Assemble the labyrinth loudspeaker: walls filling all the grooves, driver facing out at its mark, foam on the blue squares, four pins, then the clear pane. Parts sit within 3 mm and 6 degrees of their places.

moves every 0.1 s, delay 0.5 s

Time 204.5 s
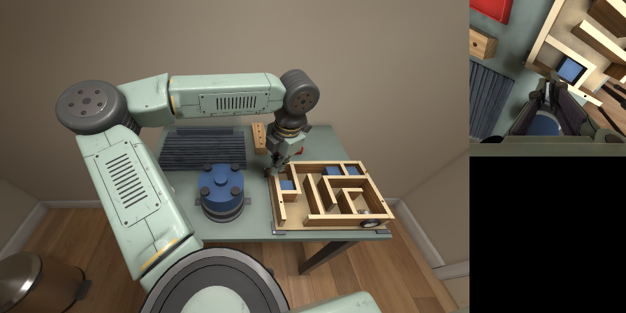C548 R532609337500600500552500415005e444549315 E486549

hold
R499507500
R499506500500500500510
R499506500500500500506
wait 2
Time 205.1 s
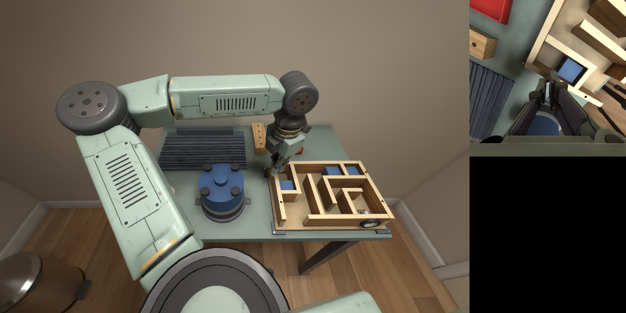C548 R532610337500600500552500415004e444549315 E486549

R500498500
R500492501
R501485500
R504485499
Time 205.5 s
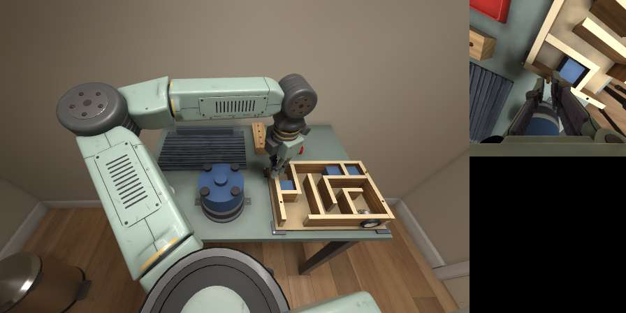C548 R532612337500600500552500415012e444550315 E486549

R507491498
R506496498
hold
R500500500
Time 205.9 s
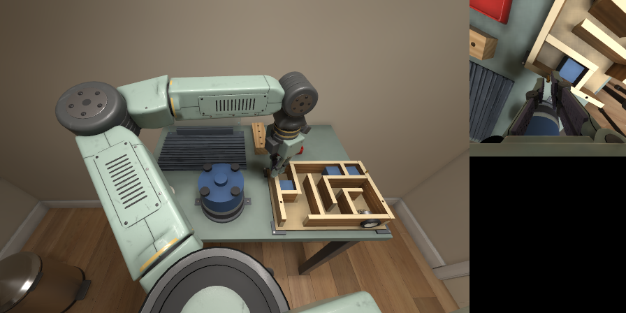C548 R532608337500600501552500415012e444548315 E486549

R500501501499500500488
hold
R500500500
hold
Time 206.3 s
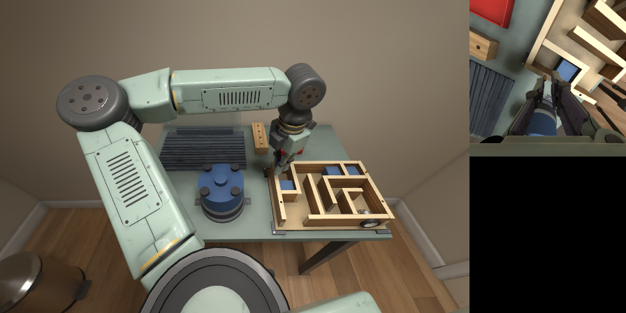C548 R534606336500600500552500415012e446547315 E486549

R500500500
R500504500
R500508500
R500510500
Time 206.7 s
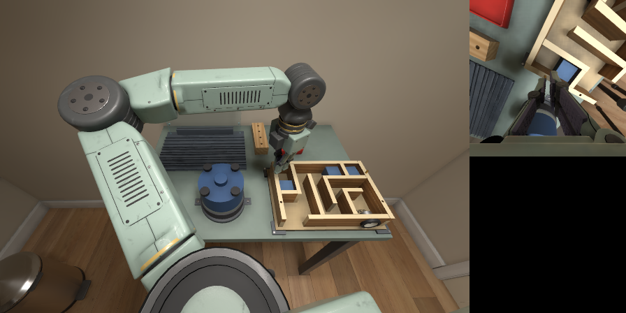C548 R534606337500600500552499415000e446547316 E486549

R500511500
R500512500
R500517500
R499519500
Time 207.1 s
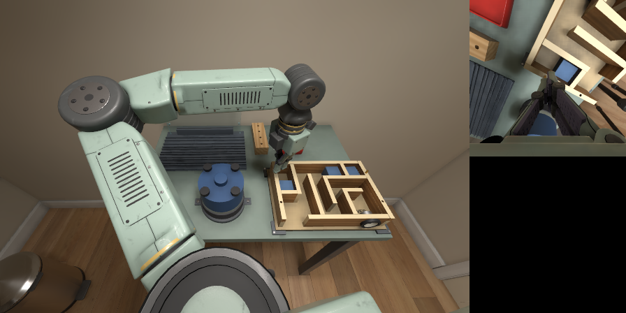C548 R534608337500600500552500415000e446547316 E486549

R499520499
R499519499
R499518499
hold
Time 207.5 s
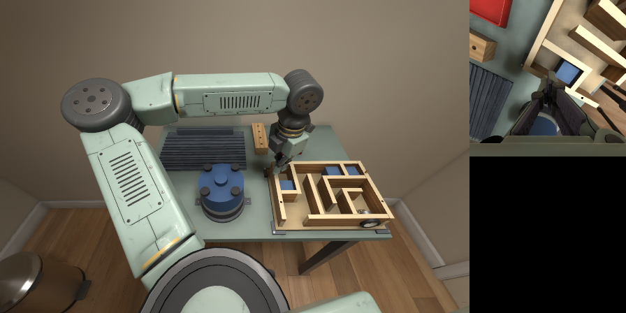C548 R534610337500600501552500415000e446549317 E486549

hold
hold
R499512499
R499504499498500501516
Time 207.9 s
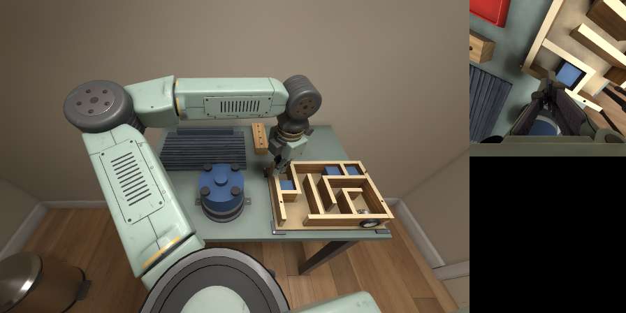C548 R534612338500600501552501415000e446549317 E486549

R497489499
R493473497499500500500
R481463493
R467465489
R455471486
R450477483e461505461
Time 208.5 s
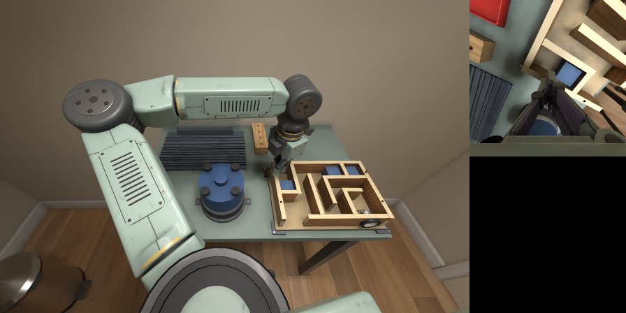C548 R534610336499600500552501415003e446548316 E486549

R448481482
R447485482
R444489481
R443494480e468505439
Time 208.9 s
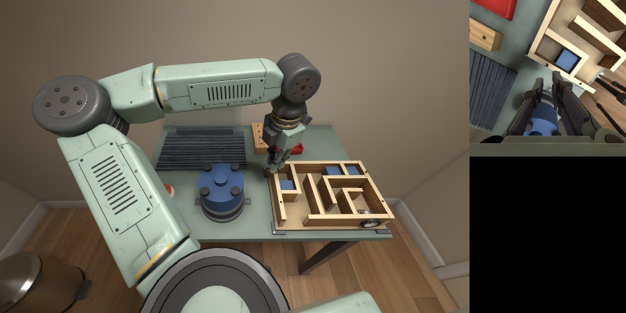C548 R522596333500600501552500415016e436544305 E486549

R444500481e474496430
R444505481e479499428
R445509482e485504431
R444512483e491505432
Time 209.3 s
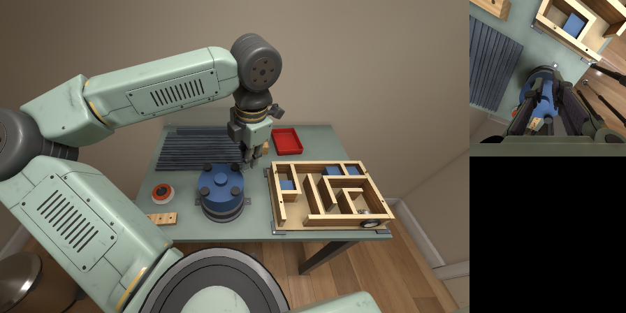C548 R500590325500600501552500415016e421549286 E486549

R445513483e497501432
R445516482e500509439
R448519483e503510445
R450524484e506510450
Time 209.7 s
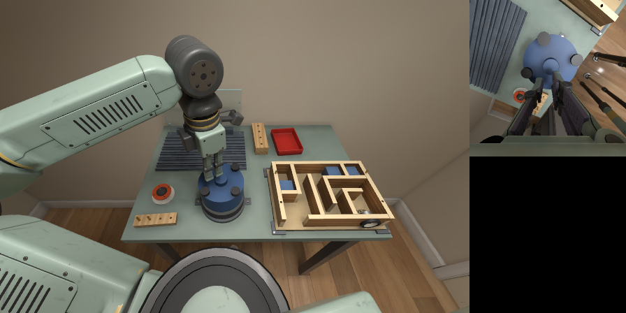C548 R481590318500600500552500415016e412550257 E486549

R454530485e505517458
R461535487e503525469
R474536492e501524480
R485533496e500519489
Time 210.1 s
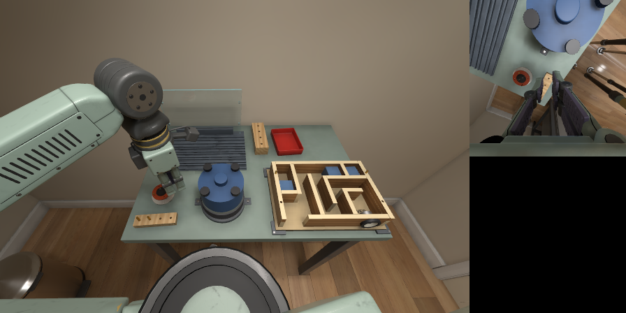C548 R456597309500600500552500415016e412554232 E486549

R494524499e499513495
R498516500e499508498
R500507500e500501500
R500502500
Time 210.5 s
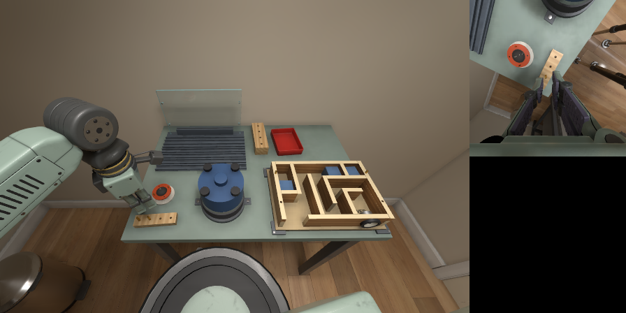C548 R441609304500600500552500415016e414562218 E486549

hold
hold
hold
hold
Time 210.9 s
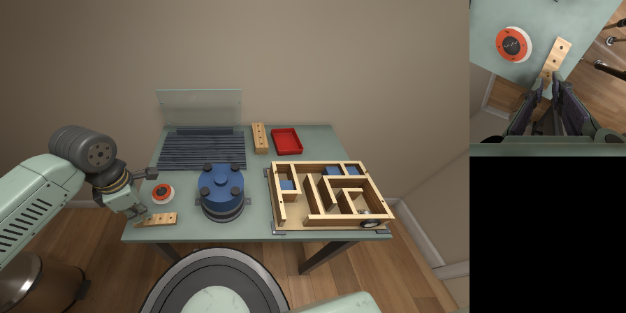C548 R438618303500600500552500415016e414566217 E486549

hold
R500504500
R500507500500501500500
R500511500
R500512500
R500511500
R500507500
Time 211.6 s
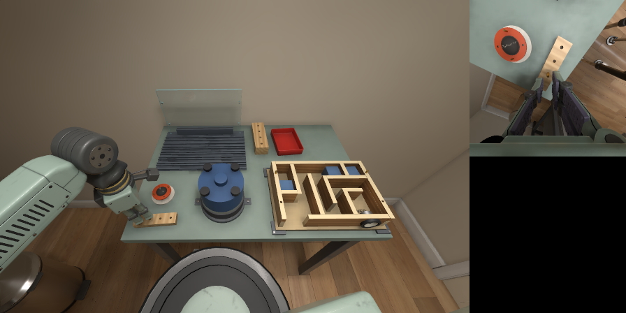C548 R438618303500600500552500415016e414565217 E486549

R500503500
hold
hold
R500500500500500500484
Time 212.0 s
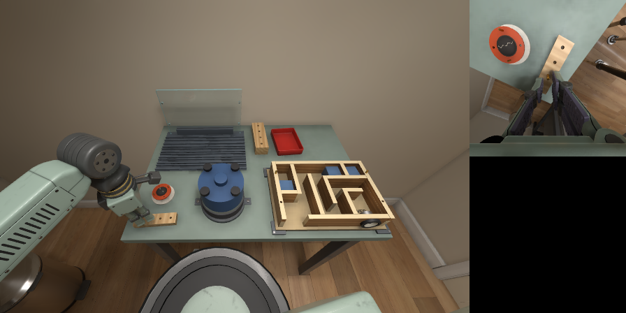C548 R438623303500600500551500414016e414568217 E486549

hold
hold
hold
hold
hold
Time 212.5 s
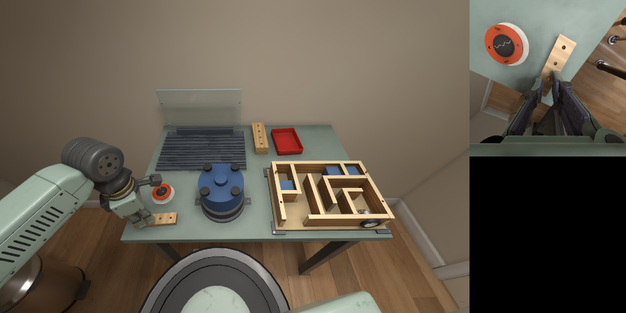C548 R438624303500600500551500414016e414568216 E486549

hold
hold
hold
hold
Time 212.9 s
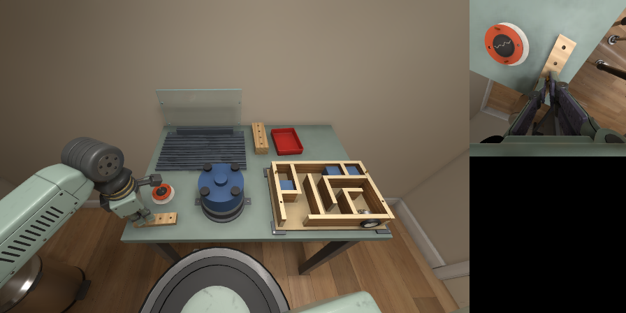C548 R438624303500600500551500414005e414568217 E486549

R500494500
R500486500
R500473500
R502463500
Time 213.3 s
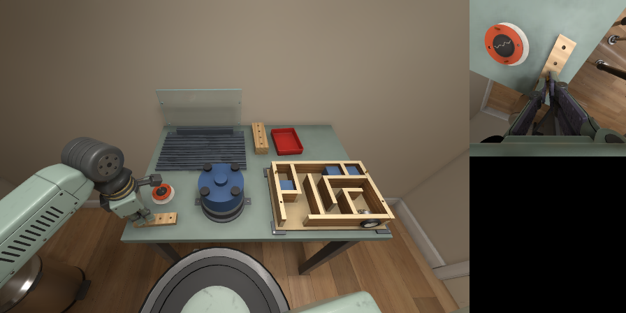C548 R438624303500600500551500414005e414568217 E486549

R511458501
R522460501
R534464501
R544468501
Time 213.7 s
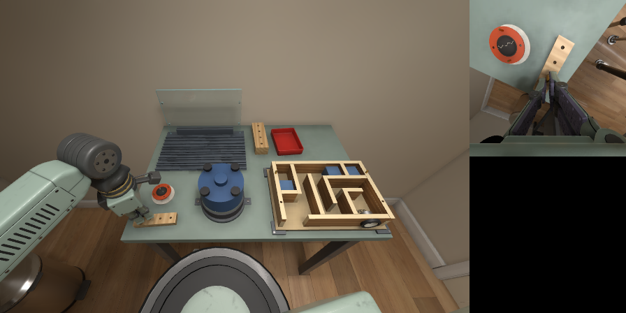C548 R438618303500600500551500414005e414565217 E486549

R550473502
R552477502
R553481502
R556482502
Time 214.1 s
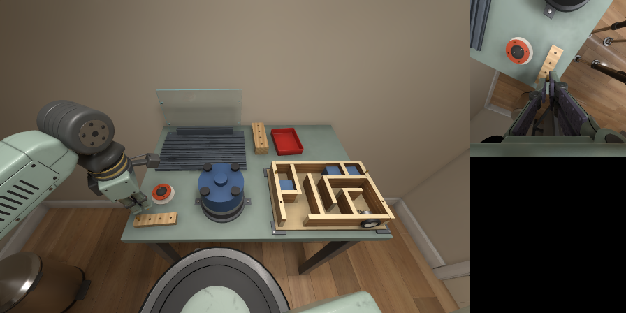C548 R446602304499600500551501414005e415555220 E486549

R556486502e503481545
R557488503e501490557
R558490503e503498571
R556492503e508502575
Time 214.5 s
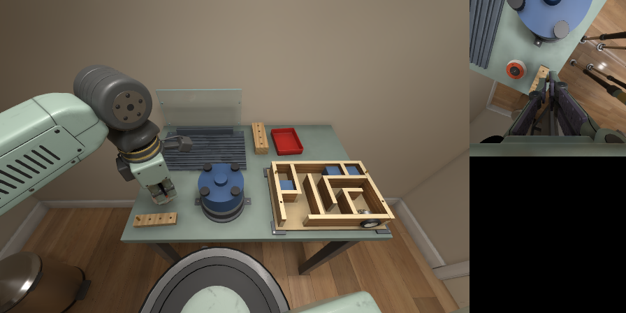C548 R469591305499600500551501414005e416543232 E486549

R558494502e517498575
R557496503e526497574
R558498503e533501577
R558500503e540504574
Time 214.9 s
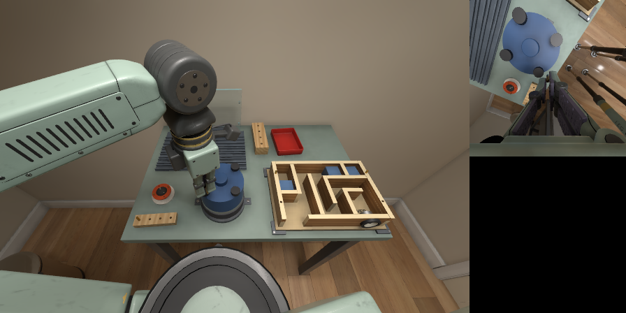C548 R489586306499600500551501414005e417537254 E486549

R557501503e546504567
R558502503e553509565
R557503503e555508555
R558505503e558507547
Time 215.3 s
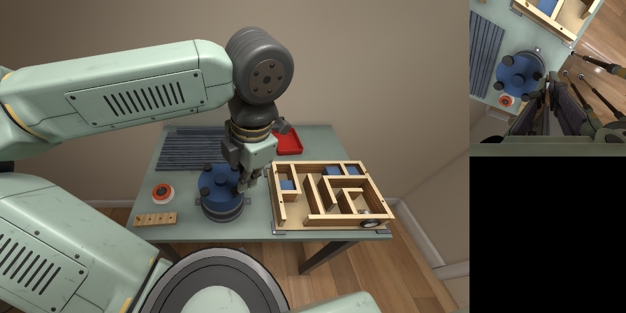C548 R513584308499600500551501414005e427536286 E486549

R557506503e558505538
R558506503e558503531
R557507503e559508527
R557508503e558509522
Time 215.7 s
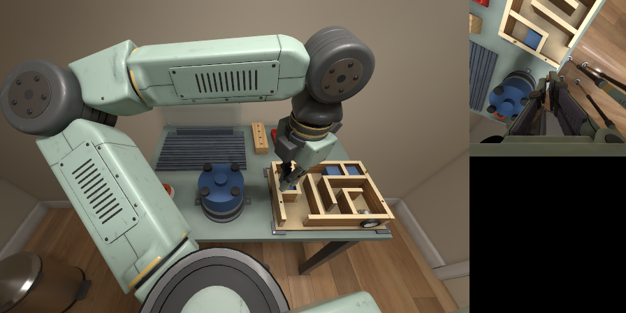C548 R536585309499600499551500414005e448538312 E486549

R557510504e557506515
R557510504e554501508
R556512504
R555513504
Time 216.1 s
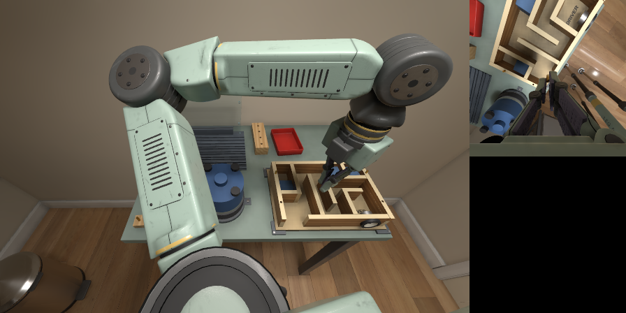C548 R559587311499600500551500414005e472540326 E486549

R552517504
R548521504
R536526504
R522526504
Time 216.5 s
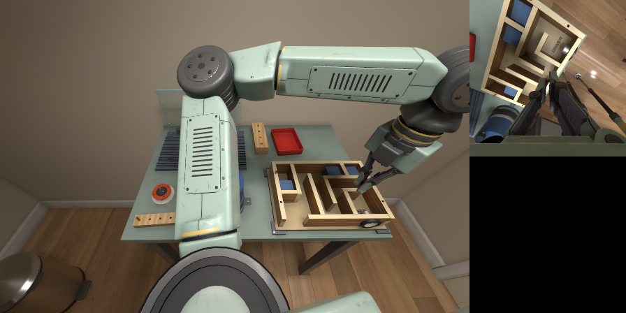C548 R583591312499600499551500414005e496541331 E486549

R511522503
R503515501
R500507500
hold
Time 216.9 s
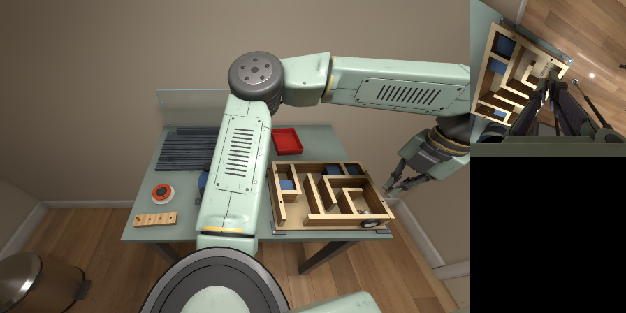C548 R601599313499600500551500414005e514544331 E486549

R500500501
hold
hold
hold
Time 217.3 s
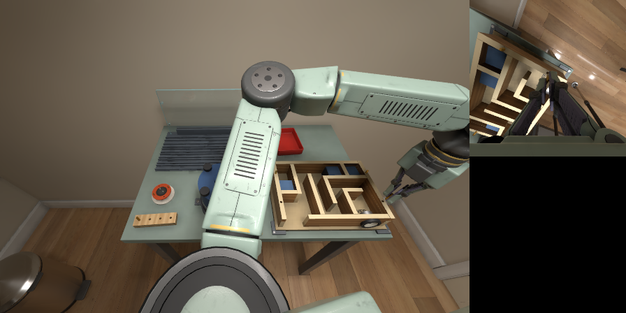C548 R604606314500600500551500414005e516547332 E486549

hold
R500503500
R500506501
R500507501
R500506500
R500504500
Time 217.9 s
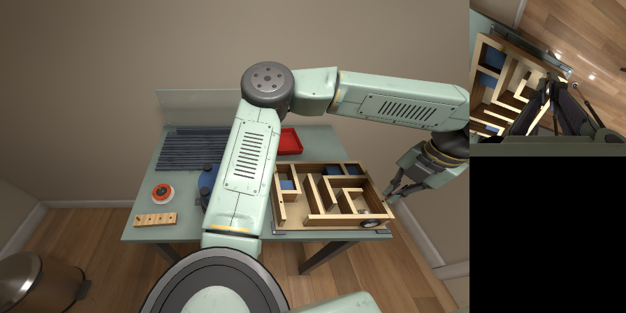C548 R604606314500600500551500414005e516547332 E486549

R501503500
R501501499
hold
R500501499
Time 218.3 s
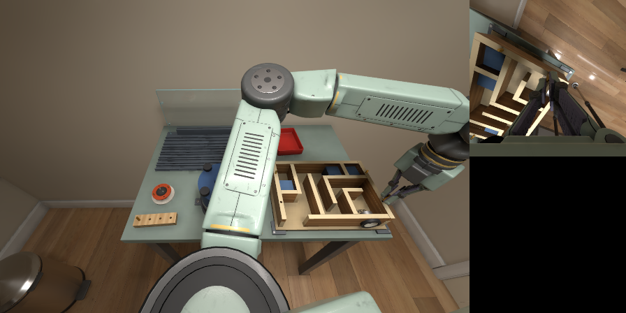C548 R604608314500600500551500414005e516548332 E486549

R500502500
R500503500
R500504500
hold
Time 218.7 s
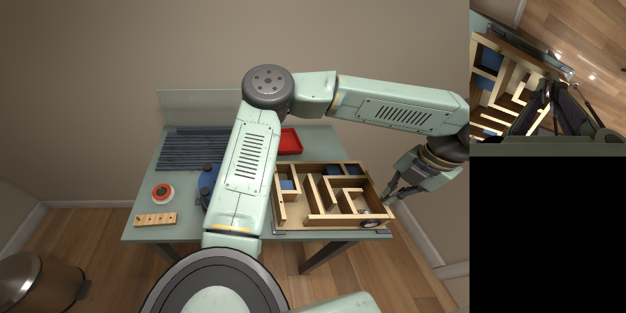C548 R605609314500600500551500414005e516549332 E486549

hold
R500506500
R500508500
R500508500
R500508500
hold
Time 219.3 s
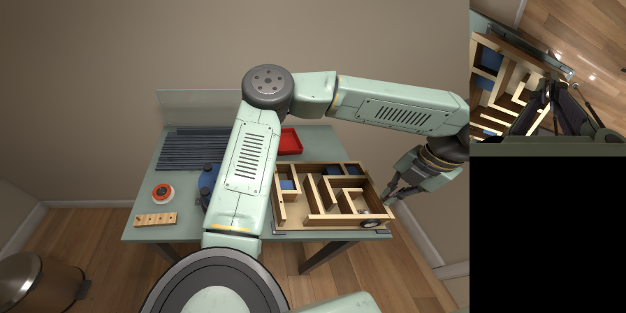C548 R605609314500600500551500414004e516549332 E486549

R499508501500500500510
R499507501500500500506
hold
hold
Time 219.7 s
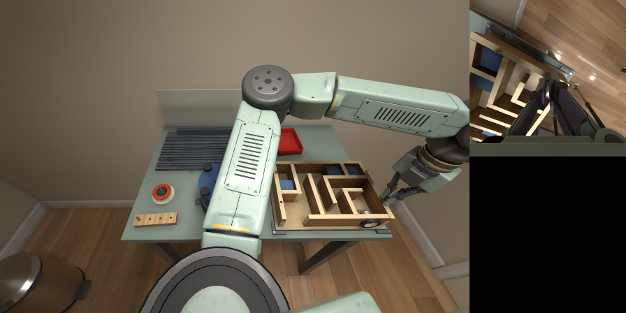C548 R605610314500600500551500414004e516549332 E486549

R500497500
R500491500
R501484500
R504484499
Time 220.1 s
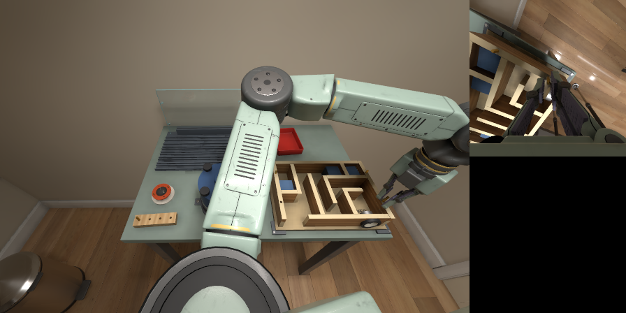C548 R605612314500600500551500414012e516550332 E486549

R507490498
R506496498
hold
hold
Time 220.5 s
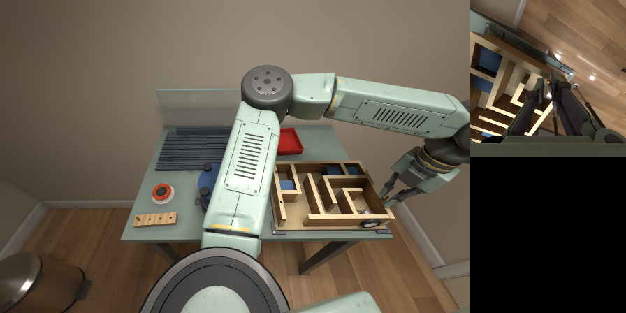C548 R605608314500600500551500414012e516548332 E486549

R500500500500500500488
hold
hold
hold
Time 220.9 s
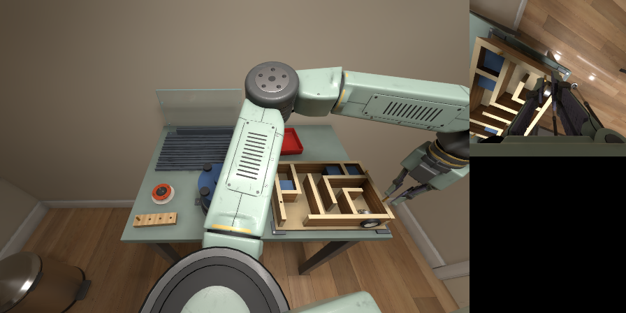C548 R607606313500600500551500414012e518547331 E486549

R500501500
R500504500
R500508500
R500511501
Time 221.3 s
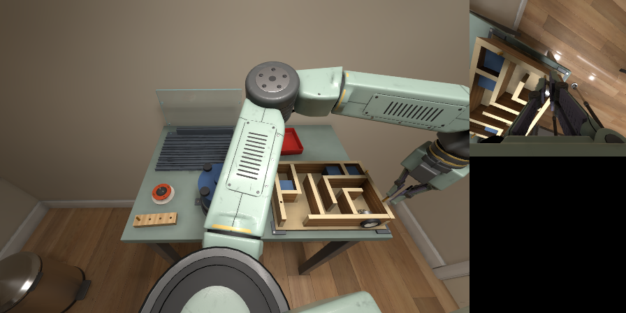C548 R607606313500600500551500414000e518547331 E486549

R500511500
R500512500
R500517500
R500521501
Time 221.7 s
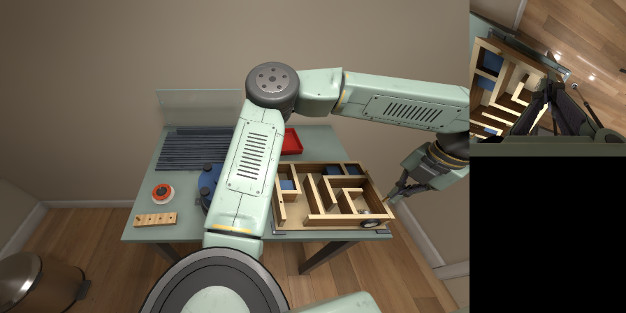C548 R607607313500600500551500414000e518548331 E486549

R499522500
R499522500
R499521500
hold
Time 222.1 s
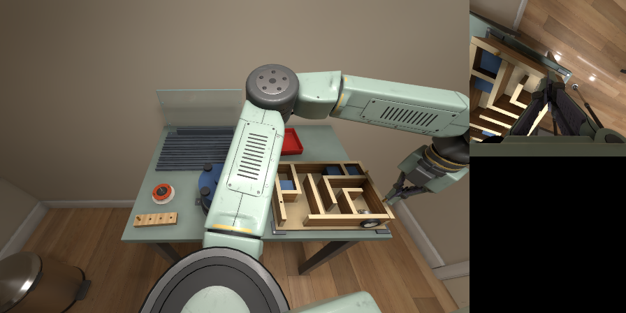C548 R607609314501600501551501414000e518549332 E486549

R499518500
hold
hold
R499512500
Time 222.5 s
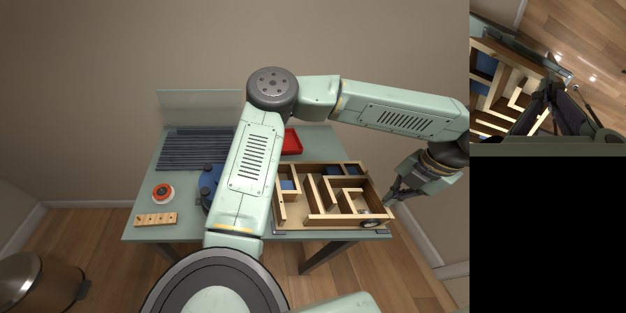C548 R607612314501600502551501414000e519550332 E486549

R499504500498499501516
R497490500
R493476500
R480468499
R465469497e467487502
R452477497
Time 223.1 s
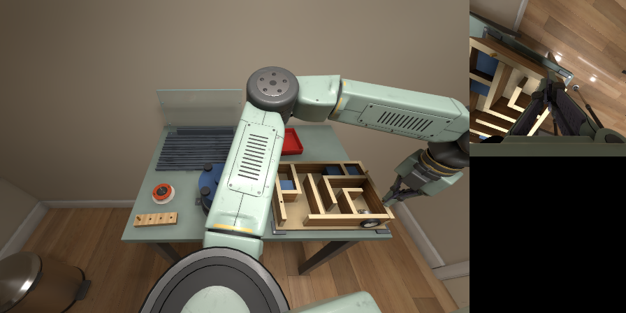C548 R607611314500600501551501414000e518549332 E486549

R446482497
R442487497
R442490496
R442492496
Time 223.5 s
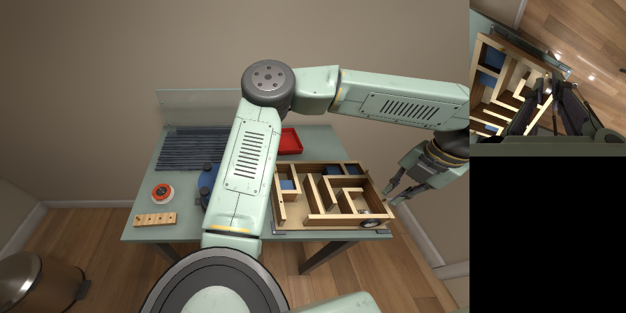C548 R601602313500600500552500414016e510544332 E486549

R442493496
R442493496e444509489
R440494497
R441495497
